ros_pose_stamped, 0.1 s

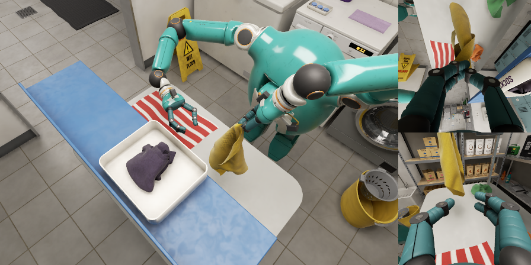R 474 -154 1037, 20 96 -22, 98 -20 1, 37, tips 0 -28 145, 12 26 146, -12 26 147. L 456 58 1233, 18 -40 -90, 98 16 12, 0, tips 0 -3 143, 12 2 144, -12 -3 147. Base. Camera 845 239 1809, -41 -37 -83, -70 72 2
right_pose: {position: {x: 0.4739, y: -0.1539, z: 1.0367}, orientation: {x: -0.603, y: -0.495, z: -0.488, w: 0.392}}
right_gripper: {position: 0.0367}
right_thumb: {thumb_x: 0.0000, thumb_y: -0.0276, thumb_z: 0.1453}
right_index: {index_x: 0.0115, index_y: 0.0263, index_z: 0.1464}
right_middle: {middle_x: -0.0115, middle_y: 0.0261, middle_z: 0.1465}
left_pose: {position: {x: 0.4558, y: 0.0580, z: 1.2332}, orientation: {x: 0.640, y: 0.735, z: -0.094, w: 0.204}}
left_gripper: {position: 0.0000}
left_thumb: {thumb_x: 0.0000, thumb_y: -0.0032, thumb_z: 0.1428}
left_index: {index_x: 0.0115, index_y: 0.0016, index_z: 0.1438}
left_middle: {middle_x: -0.0115, middle_y: -0.0031, middle_z: 0.1472}
base: {forward: 0.0000, left: 0.0000, turn_left: 0.000}

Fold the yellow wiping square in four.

right_pose: {position: {x: 0.4741, y: -0.1538, z: 1.0367}, orientation: {x: -0.603, y: -0.495, z: -0.488, w: 0.392}}
right_gripper: {position: 0.0364}
right_index: {index_x: 0.0115, index_y: 0.0262, index_z: 0.1461}
right_middle: {middle_x: -0.0115, middle_y: 0.0269, middle_z: 0.1463}
left_pose: {position: {x: 0.4561, y: 0.0582, z: 1.2339}, orientation: {x: 0.619, y: 0.753, z: -0.096, w: 0.201}}
left_gripper: {position: 0.0002}
left_thumb: {thumb_x: 0.0000, thumb_y: -0.0281, thumb_z: 0.1248}
left_index: {index_x: 0.0115, index_y: 0.0195, index_z: 0.1327}
left_middle: {middle_x: -0.0115, middle_y: 0.0229, middle_z: 0.1309}
base: {forward: 0.0002, left: -0.0001, turn_left: 0.000}
